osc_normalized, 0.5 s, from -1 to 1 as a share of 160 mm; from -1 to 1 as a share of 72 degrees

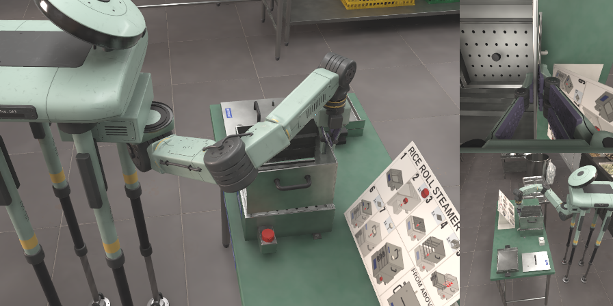R 699 17 231, 0 0 -100, 98 17 0, 4. Base. Camera 498 -1045 1125, -4 75 -65, 100 5 -1

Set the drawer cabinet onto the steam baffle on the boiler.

[0.004, 0.008, -0.040, 0.000, 0.000, 0.000, 1.00, 0.000, 0.000, 0.000]
